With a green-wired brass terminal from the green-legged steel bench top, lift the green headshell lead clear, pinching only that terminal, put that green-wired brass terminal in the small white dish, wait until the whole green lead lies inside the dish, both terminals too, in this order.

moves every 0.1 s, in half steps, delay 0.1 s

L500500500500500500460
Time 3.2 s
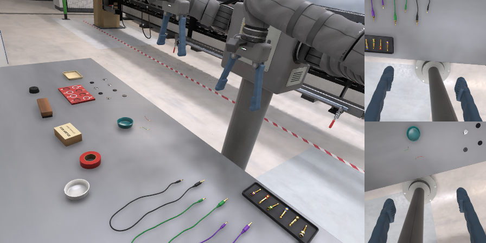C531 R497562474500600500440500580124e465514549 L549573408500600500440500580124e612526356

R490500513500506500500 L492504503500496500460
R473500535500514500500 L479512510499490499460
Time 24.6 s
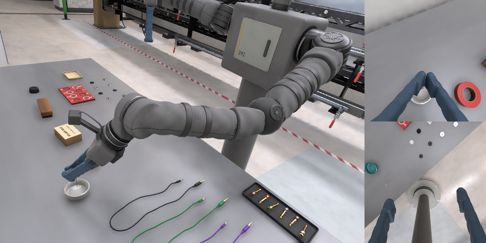C531 R471562508500600499484500599124e475522588 L444617359436577501501500600000e564573387

hold
L500512503
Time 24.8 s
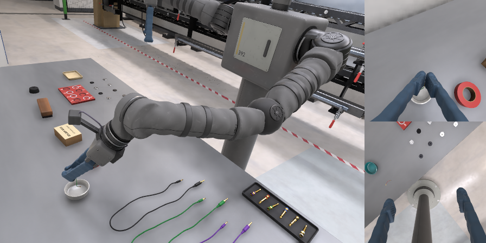C531 R471562508500600499484500599124e475522588 L444617359436577501501500600000e564573387

L500522503
L501534501
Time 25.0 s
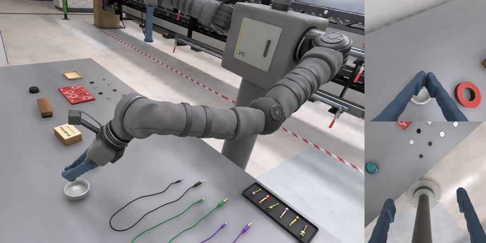C531 R471562508500600499484500599124e475522588 L444617359436577501501500600000e564573387

L501534499
L501532496
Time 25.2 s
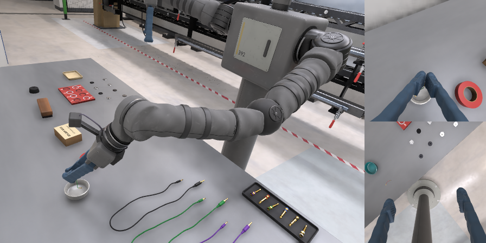C531 R471562508500600499484500599124e475522588 L444620359436577501501500600000e564574387

L500528494
L501522496
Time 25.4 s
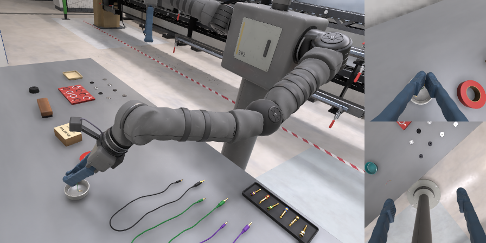C531 R471562508500600499484500599124e475522588 L444622359436577501501500600000e564575388

L501516496
L501510499
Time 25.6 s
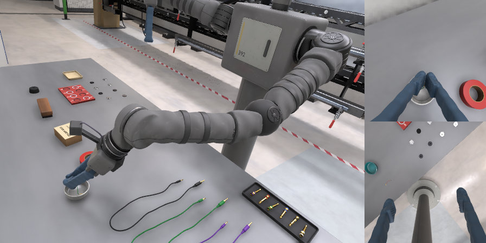C531 R471562508500600499484500599124e475522588 L444624358436577501501500600000e564575388

hold
hold
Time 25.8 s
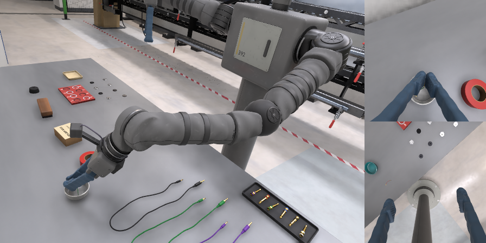C531 R471562508500600499484500599124e475522588 L444625358436577501501500600000e564575388

hold
hold
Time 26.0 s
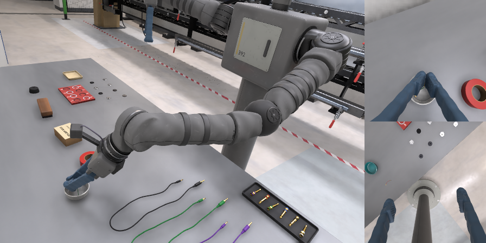C531 R471562508500600499484500599124e475522588 L444625358436577501501500600000e564575388

hold
hold
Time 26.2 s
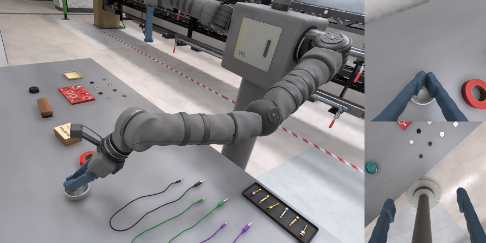C531 R471562508500600499484500599124e475522588 L444625358436577501501500600000e564575388

hold
L500500500500500500510
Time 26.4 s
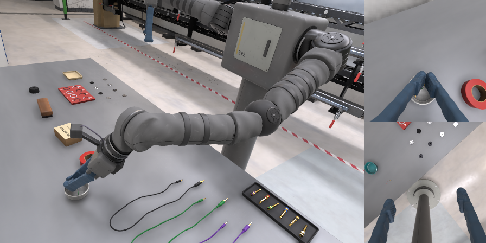C531 R471562508500600499484500599124e475522588 L444625358436577501501500600000e564575388

L500500500500500500506
hold
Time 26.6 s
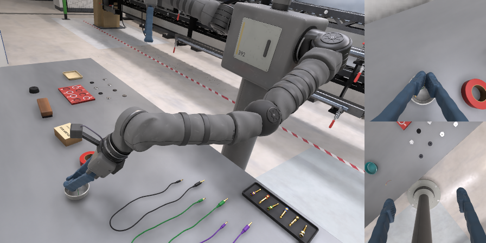C531 R471562508500600499484500599124e475522588 L444625358436577501501500600000e564575388

hold
hold
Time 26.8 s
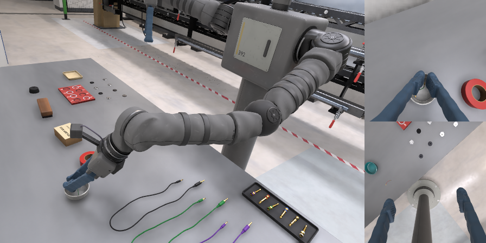C531 R471562508500600499484500599124e475522588 L444625358436577501501500600016e564575388

hold
hold
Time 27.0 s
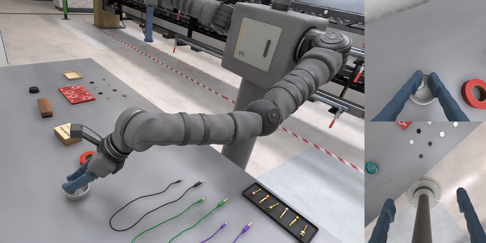C531 R471562508500600499484500599124e475522588 L444625358436577501501500600012e564575388

L500496500
L500488500
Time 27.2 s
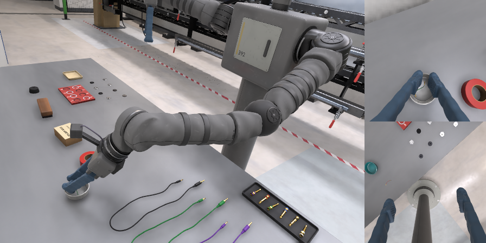C531 R471562508500600499484500599124e475522588 L444625358436577501501500600012e564575388

L508470503500500497500
L521446507500500492500
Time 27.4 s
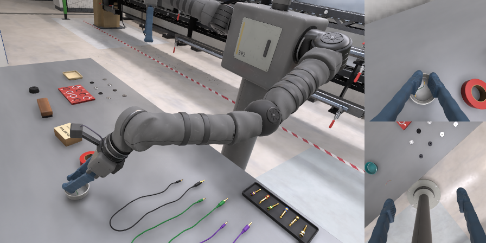C531 R471562508500600499484500599124e475522588 L444624358436577501501500600012e564575388

L537422514500500486500
L549400519500500480500
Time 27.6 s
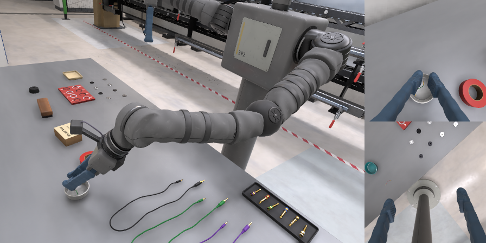C531 R471562508500600499484500599124e475522588 L446620359437578500501500600012e566574385

L552400521502500479500
L548408517500500480500
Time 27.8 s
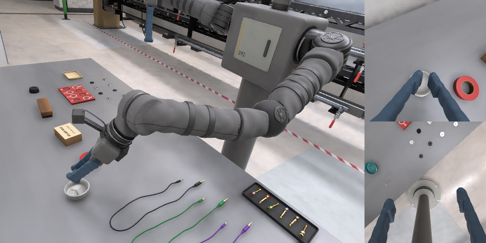C531 R471562508500600499484501599124e475522588 L449613360441581500501500600012e568570382

L535436513501500484500
L523462509
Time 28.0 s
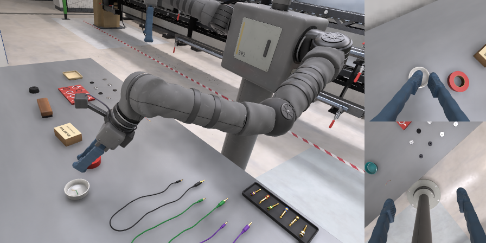C531 R471562508500600499484501599124e475522588 L453606361445583500501501600012e569567379

hold
hold
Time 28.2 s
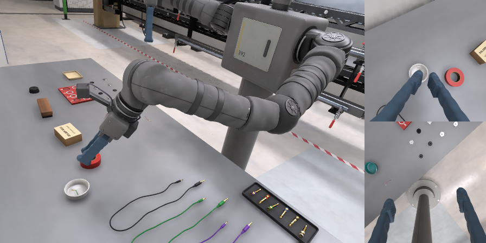C531 R471562508500600499484501599124e475522588 L455603362447585500501500600012e569565379

hold
hold
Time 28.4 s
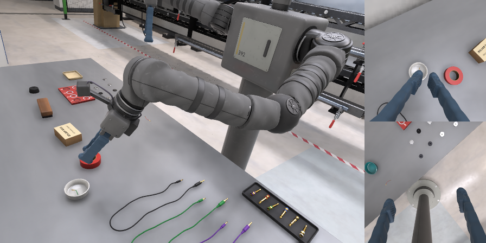C531 R471562508500600499484500599124e475522588 L455602362448585500501500600012e569565379

hold
hold
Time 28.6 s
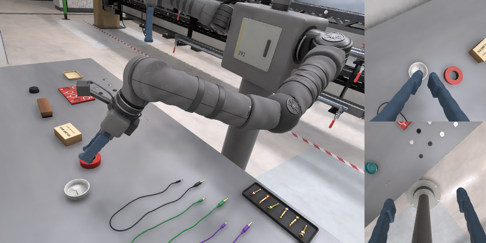C531 R471562508500600499484500599124e475522588 L455602362448585501501500600012e569565379

hold
hold
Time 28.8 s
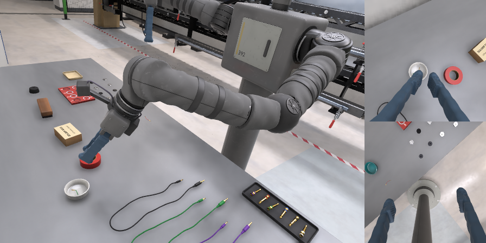C531 R471562508500600499484500599124e475522588 L455602362448585501501500600012e569565379

hold
hold
